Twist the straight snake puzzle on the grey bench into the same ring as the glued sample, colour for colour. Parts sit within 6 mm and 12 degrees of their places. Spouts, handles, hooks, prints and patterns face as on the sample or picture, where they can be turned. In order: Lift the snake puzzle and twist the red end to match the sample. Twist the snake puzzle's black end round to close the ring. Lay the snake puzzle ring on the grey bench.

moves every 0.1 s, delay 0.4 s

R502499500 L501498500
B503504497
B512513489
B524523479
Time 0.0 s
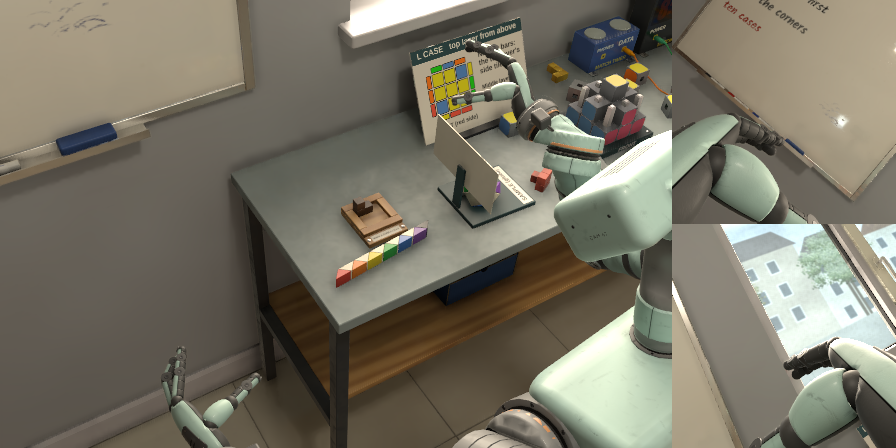C545 R547664492405503531527460588081t513490603i518589604m503590605e614738473 L461702385529499596595513472081t513510603i518411604m503411605e515737286

B532531471
B535535468
R497499500 B534534470
L504497498 B528528476
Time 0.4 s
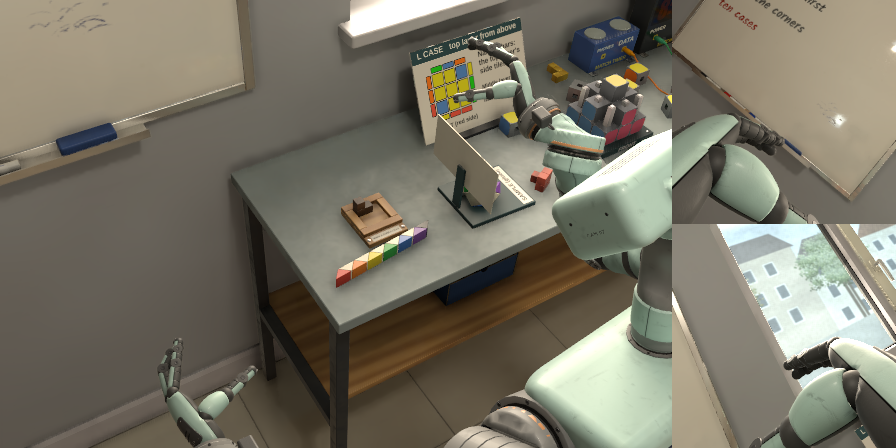C545 R547664493406502533530460587081t513490603i518589604m503590605e613738473 L458701389531499595594513470081t513510603i518411604m503411605e510737288

B517518484
hold
hold
hold
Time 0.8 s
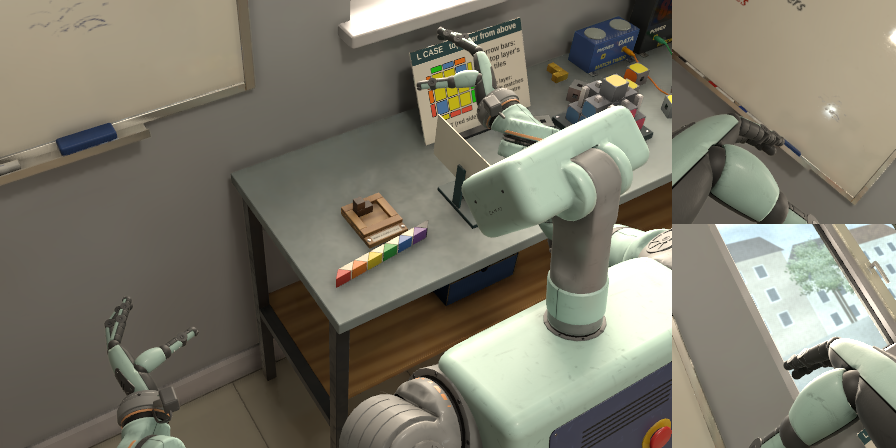C545 R534665503409504542538460584081t513490603i518589604m503590605e600738476 L436703408540499592591512460081t513510603i518411604m503411605e478737303

hold
hold
hold
hold
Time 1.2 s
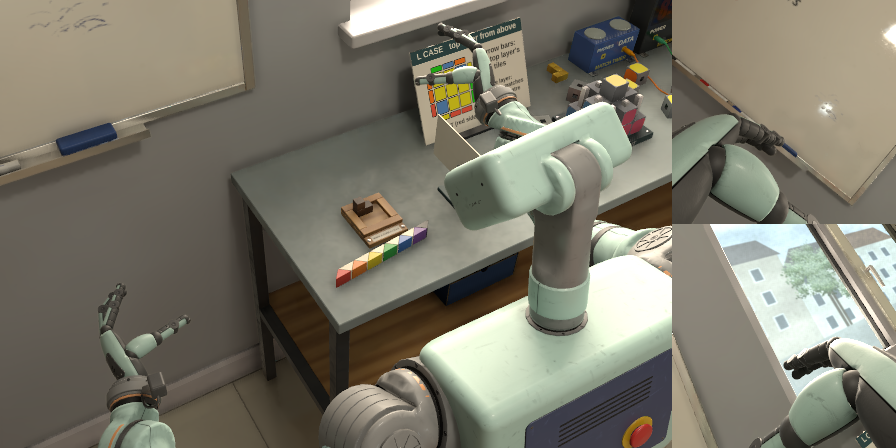C545 R537664503410502543539460583081t513490603i518589604m503590605e600738476 L437701409541499591590513459081t513510603i518411604m503411605e476737304

hold
hold
hold
R501497499 L501497500
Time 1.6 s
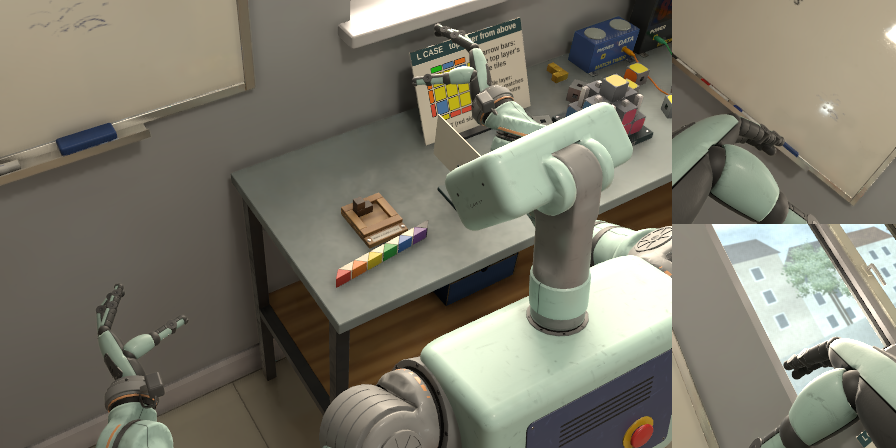C545 R534664504410503543539460583081t513490603i518589604m503590605e600738476 L435703410541499591590512459081t513510603i518411604m503411605e475737305

R502490498e502491498 L501490499e497485495
R503481497501500501500e507481496 L502481498501500501500e496472491
R503476497e509476494 L503477497e495468491
R503479499500500500500e509477493 L502479498500500500500e495470494
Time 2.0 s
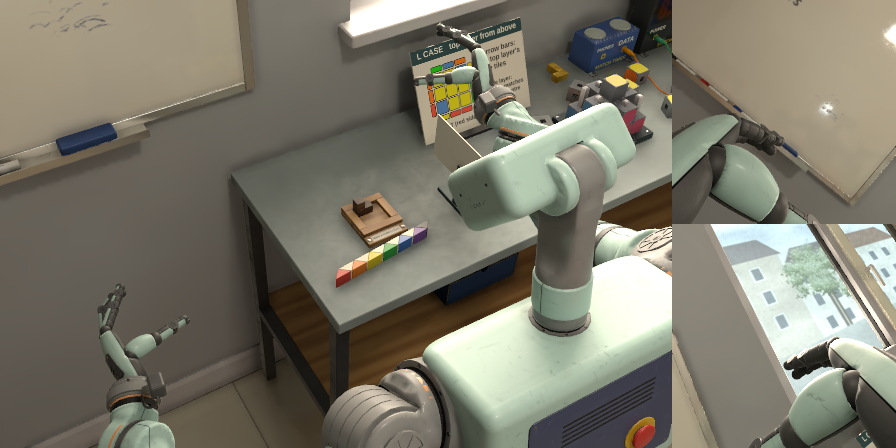C545 R535664504410503543539460583081t513490603i518589604m503590605e599738476 L436702410541499591590512459081t513510603i518411604m503411605e475737304

R501486502e510482493 L501485501e495476496
R499496503499500499500e507491496 L500494502
L500499502499500499500
L500499501
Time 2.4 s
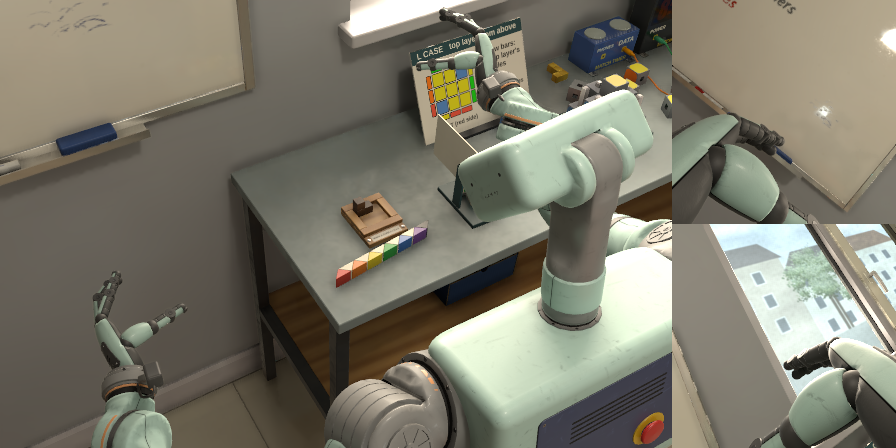C545 R536656503410502543539460583081t513490603i518589604m503590605e601731475 L436694409541498591590514459081t513510603i518411604m503411605e474727301

R502498500
L502497498500500501500
hold
L502498499m500503500
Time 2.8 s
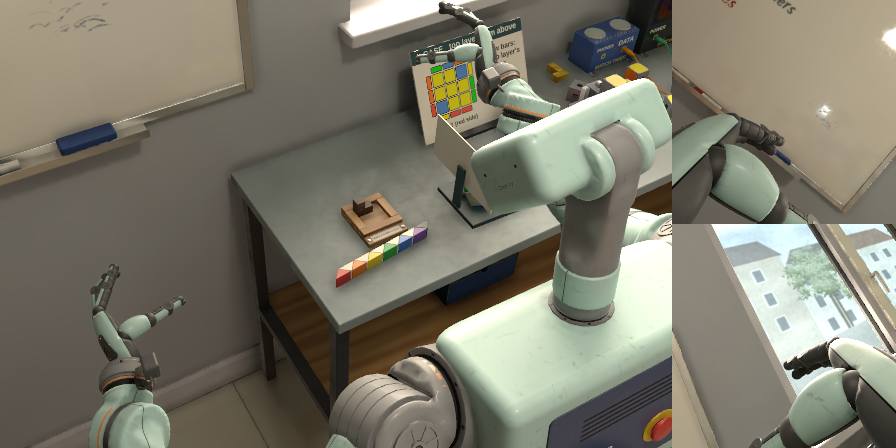C545 R535654504410503543539460583081t513490603i518589604m503590605e604726473 L436692410541499591590512459081t513510603i518411604m503411605e473720300

Li498500500m500520498
Li496500500m500543483
Li496500500m501546463
Li497500500m502528464
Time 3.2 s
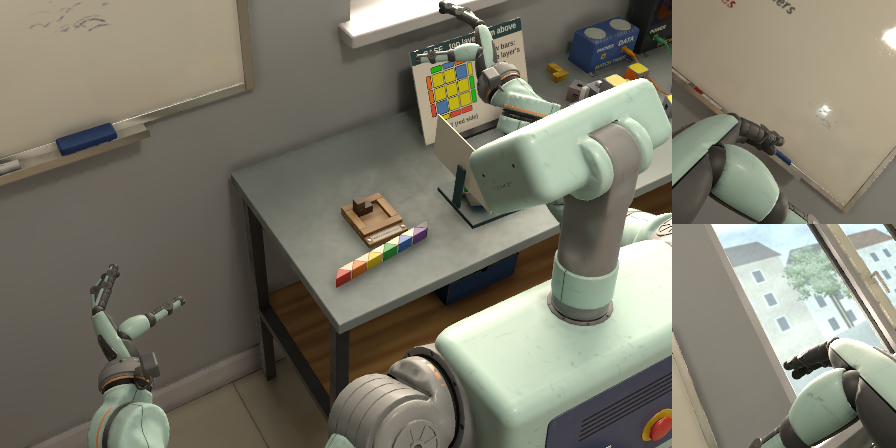C545 R535654504410503543539460583081t513490603i518589604m503590605e604726473 L436692409541499591590513459081t513510603i518411604m503411605e473720300

Lm501510478
hold
Lm500501495
hold
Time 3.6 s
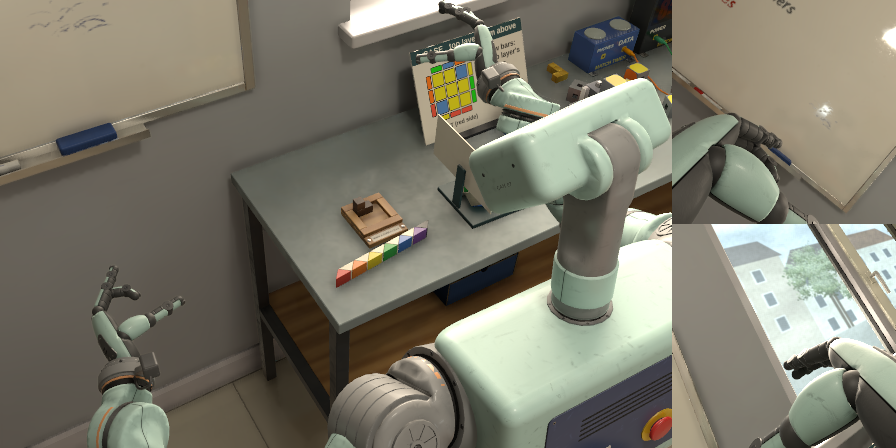C545 R535654504410503543539460583081t513490603i518589604m503590605e604726473 L436692410541499591590513459062t513510603i514411604m505461573e473721300

Rm500497500
Ri498500500m500480498
Ri496500500m500457483
Ri496500500m502454463
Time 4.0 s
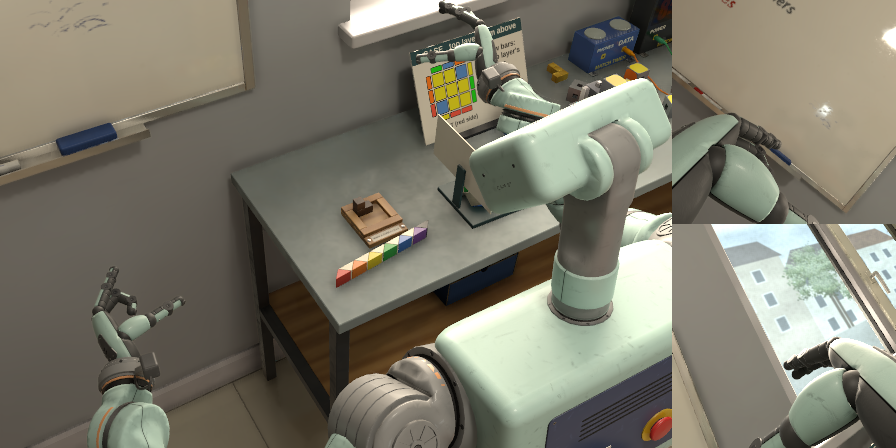C545 R535654504410503543539460583081t513490603i518589604m503590605e604726473 L436692410541499591590513459061t513511603i513411604m505463564e473721300

Ri497500500m502472464
Rm502490478
hold
Rm500499495
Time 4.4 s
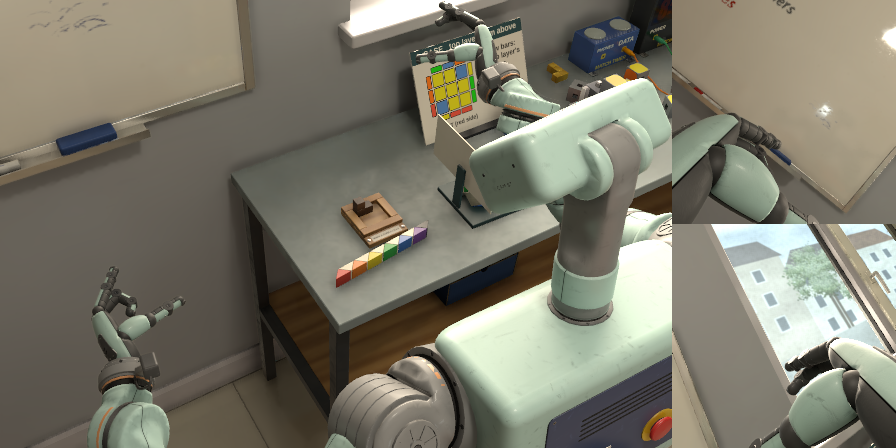C545 R535654504410503543539460583066t513490603i514589604m504547588e604726473 L436692410541499591590513459061t513511603i513411604m505463562e473721300

R501498500t500501500i500499500 L501499500t500499500i500501500
R496501509502500500500t500507501i500494501 L495505509499501500500t500493501i500506501
R489505521504500500500t500512501i500488501 L487514521497501499500t500488501i500512501
R485509531506500500500t500515501i500485501e515495506 L483521530495502499500t500485501i500515501
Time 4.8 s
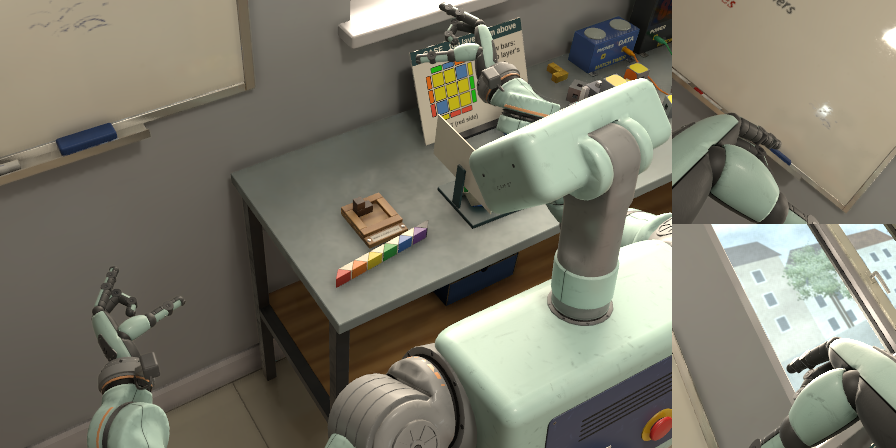C545 R535654504410503543539460583061t513489603i513589604m505537565e604726473 L436692410541499591590513459061t513511603i513411604m505463562e473721300

R484511534508499499500t500512500i500488500e518493507 L482524536494503500500t500487500i500513500
R487513534510498497500t500504500i500496500e519493506 L483526538493503500500t500489500i500506500
R491514532512497496500t500502500i500499500e519494505 L487526539492503501500t500495500i500505500
R495516527513495495500t500504500i500497500e520494504 L493525540491504502500t500499500i500501500
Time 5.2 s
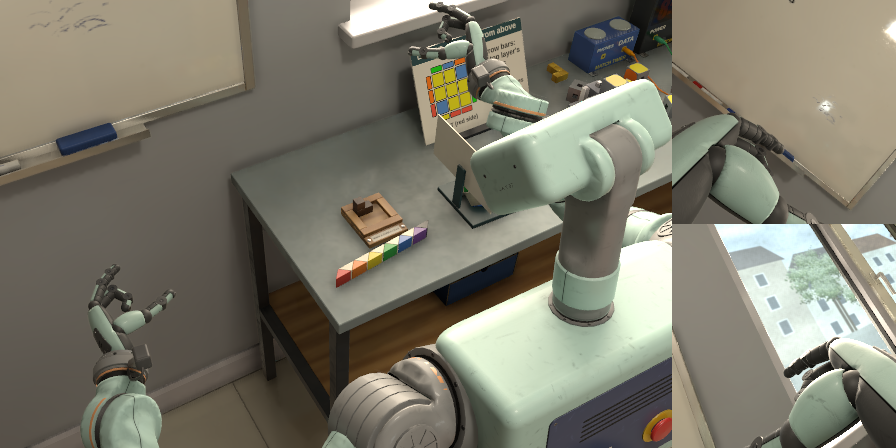C545 R531656510410501544539457581047t513499604i513579605m505537562e606725474 L432697416543501590590511457047t513501604i513421605m505463562e469721304

R499517523514493493500t500509500i500492500m500500498 L497524540490504503500t500499500i500502500
R502517519514492492500t500499500i500499500m500499500 L502522538490504503500t500494500i500506500m500500499
R505516515513492491500t500499500 L506521535491505503500t500498500i500502500m501500500
R507514511512491490500m500500501 L509519532491506504500t500497500i500504500
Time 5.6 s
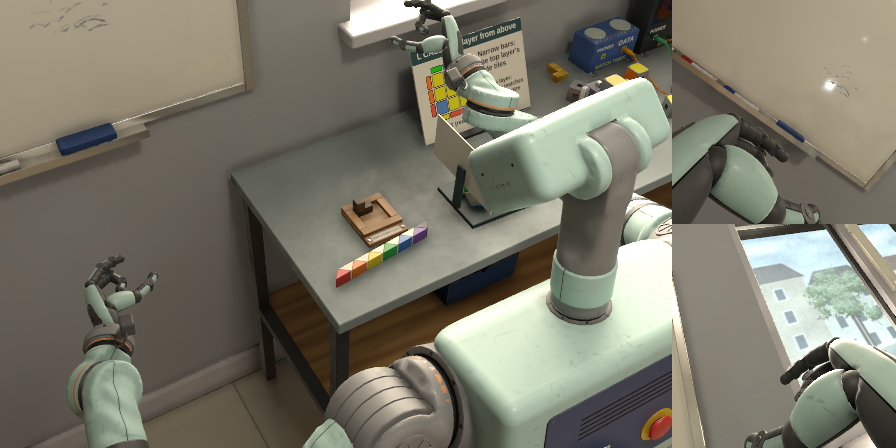C545 R525663526408499539532440573035t513507605i513571605m505537562e616722477 L425711436549512586586506450030t513490605i513431605m505463562e455722322

R508514508512491490500 L512517531491505504500t500501500i500499500
R510513505512491489500 L514516528491505504500
R511512504511491488500 L516515526492505504500
R512512502511492488500 L518514525492505504500
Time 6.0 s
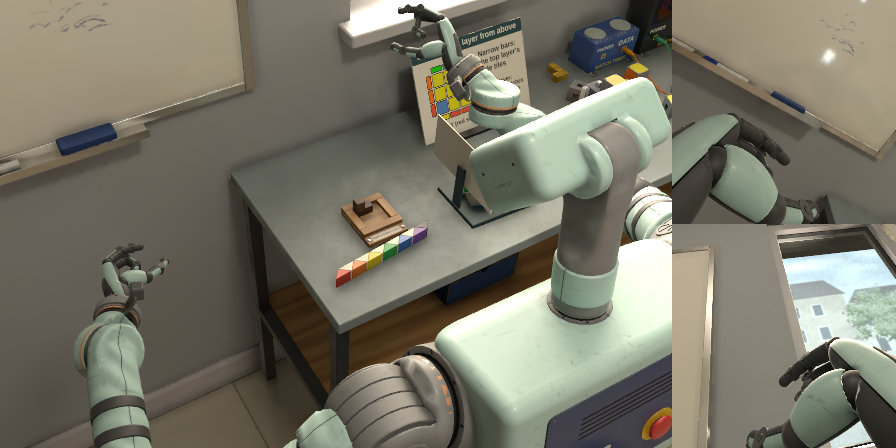C545 R525670533405504530516424563032t513509605i513569605m505536562e622720478 L426721450554524580582503443026t513487605i513435605m505463562e450721332

R513511501510492488500 L519513524492505504500
R514510500510491488500 L521512522492505504500
R515510499510491488500 L522513521492505504500
R515510498509492487500 L523512519493505505500
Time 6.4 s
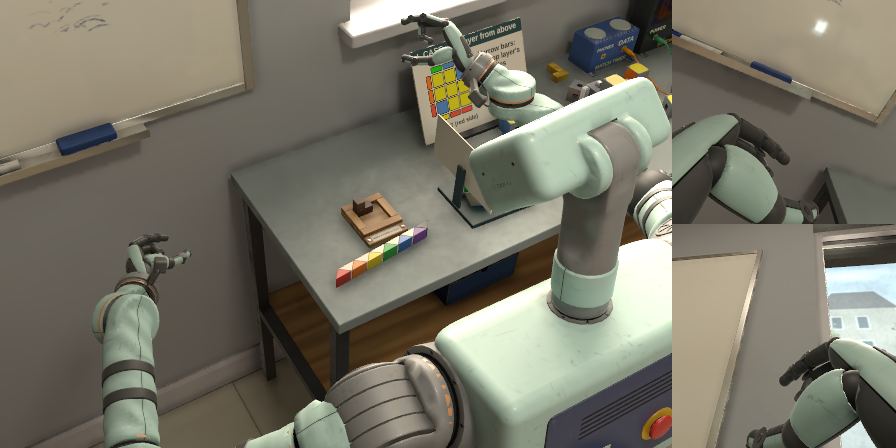C545 R530678535403519518492412547032t513509605i513570605m505537563e631716479 L434730464559539570577499436027t513488605i513434605m506463562e445720347

R515509497509492486500 L524511518493505505500
R515508496509492486500e510484503 L525511517493504505500
R516508496509492486500 L526511517493504505500
R516508497508492486500 L526510515493504505500
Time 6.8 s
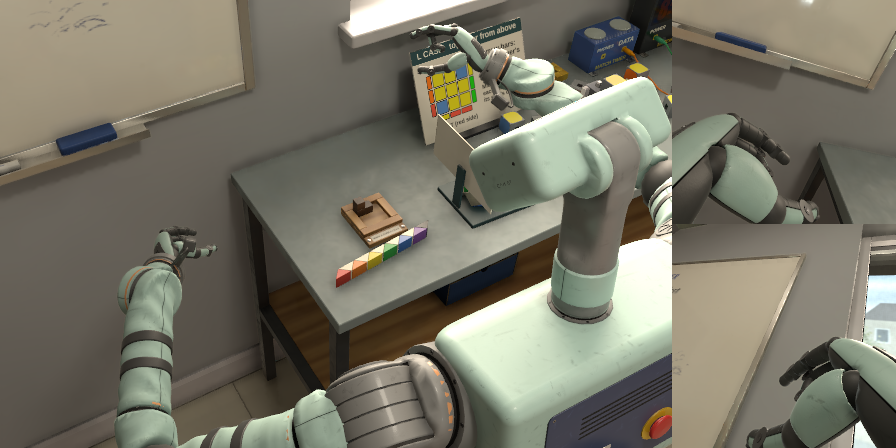C545 R535684535406533511472410534032t513509605i513570605m505537563e636711479 L442736473562549562572497431027t513488605i513434605m506463562e445720355

R515507496508492486500 L527509514493504505500
R516507495508493485500 L528509513494504505500
R516507495507493485500 L528510512494503506500
R516506495507493485500 L529510510494503506500
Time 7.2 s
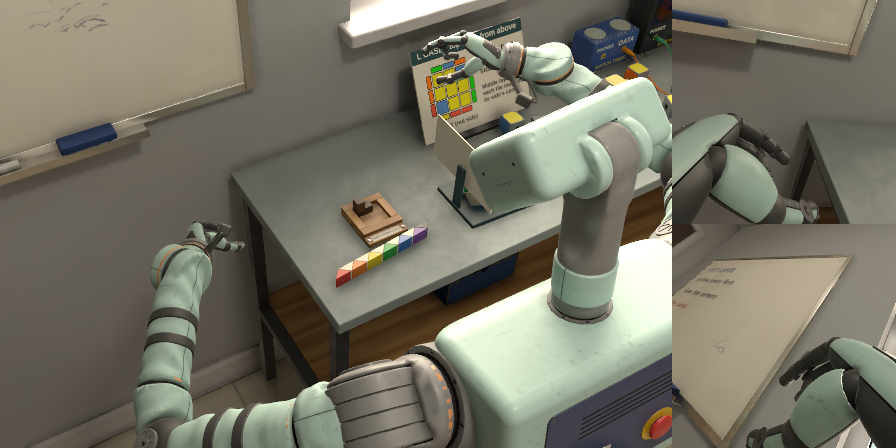C545 R543690534416554505447416515032t513509605i513570605m505537563e643702480 L455743481561562550567494426027t513488605i513434605m506463562e447721368

R515506495507493485500 L529509509495503506500
R515506494507494484500 L529509508495502506500
R516505494507494484500 L530509508495502506500
R516505495506494484500 L530509506496502506500
